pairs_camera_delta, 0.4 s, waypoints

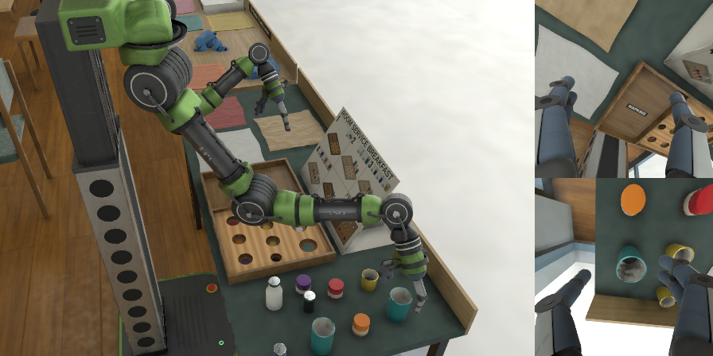R 340 288 1231, 0 78 63, -50 -55 67, 94, tips 0 -56 146, 12 56 147, -12 56 147. L 20 -213 1751, 0 77 63, 68 46 -57, 126, tips 0 75 145, 12 -74 147, -12 -74 147. Base. Camera 1135, -1 -77 -63

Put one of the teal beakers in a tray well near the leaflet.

R: position x=+9 y=-13 z=+16 rotation rx=-0.1 ry=-2.6 rz=-2.0 grip=-12 thumb thumb_x=+0 thumb_y=+6 thumb_z=+0 index index_x=+0 index_y=-5 index_z=+0 middle middle_x=+0 middle_y=-5 middle_z=+0 | L: position x=+0 y=+0 z=+0 | base forward=+0 left=+0 turn_left=+0.0
